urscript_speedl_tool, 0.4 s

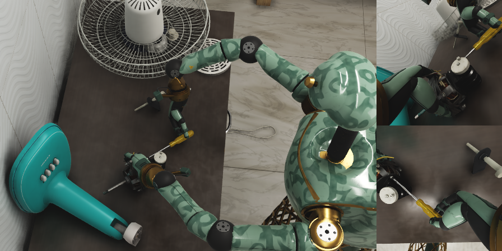R 36 1568 880, 39 43 -81, -29 90 33, 10, tips 13 27 105, 18 50 105, 3 50 105. L -88 1567 762, -12 99 12, 61 17 -78, 71, tips 3 1 103, 19 -84 106, 4 -81 105. Camera 1615, 3 86 50, 100 -3 0

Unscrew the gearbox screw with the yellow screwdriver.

speedl(in_tool([0.008, 0.001, 0.002, 0.11, 0.00, 0.02]), a=5) # right
rq_move(253) # right
set_thumb([0.000, 0.000, 0.000]) # right
set_index([0.000, 0.000, 0.000]) # right
set_middle([0.000, 0.000, 0.000]) # right
speedl(in_tool([0.000, 0.000, 0.000, 0.00, 0.00, 0.00]), a=5) # left
rq_move(78) # left
set_thumb([0.000, 0.000, 0.000]) # left
set_index([0.000, 0.000, 0.000]) # left
set_middle([0.000, 0.000, 0.000]) # left
